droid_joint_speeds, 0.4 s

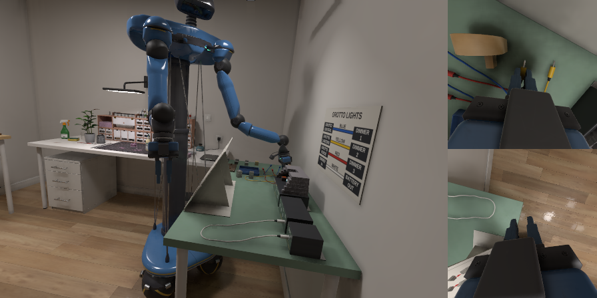R joints 17 18 85 0 -84 5, 592 -375 179, 31 -10 -95, -37 -93 -2, 22. L joints 35 16 63 -5 -68 24, 468 505 35, 12 18 -98, 84 -55 0, 11. Torso joints 845. Base. Camera 1199 -622 422, -76 62 -20, 61 79 8

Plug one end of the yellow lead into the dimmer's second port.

[0.00, 0.00, 0.00, 0.00, 0.00, 0.00, 0.77, -0.08, -0.32, 1.01, 0.00, -0.69, 0.00, 1.00, 0.000, 0.000, 0.000, 0.000]
